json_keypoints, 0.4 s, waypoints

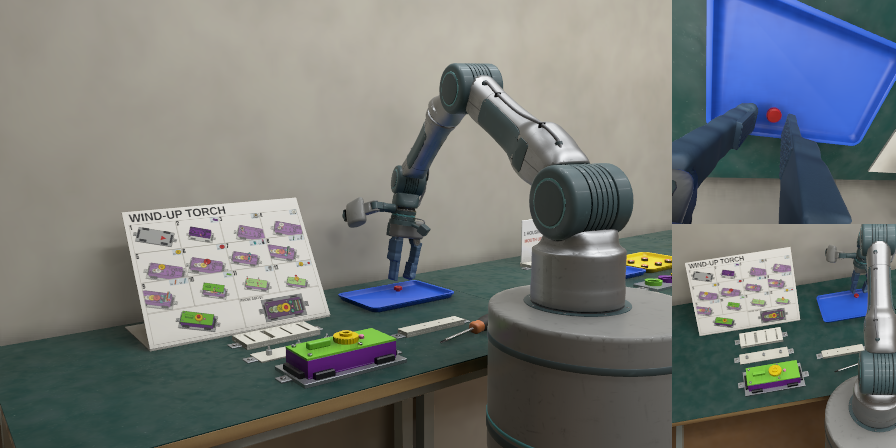R 659 -197 848, 3 17 -98, 19 97 18, 34. Base. Camera -553 1026 1245, 76 -64 -15, -65 -76 -2
{"arm": {"points": [655.4, -217.9, 965.7, 654.3, -223.3, 842.8, 664.5, -171.3, 852.3]}, "base": [0.0, 0.0, 0.000]}

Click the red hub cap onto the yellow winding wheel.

{"arm": {"points": [656.0, -216.9, 937.7, 655.6, -220.4, 815.2, 665.0, -172.4, 823.9]}, "base": [0.1, -0.1, 0.000]}
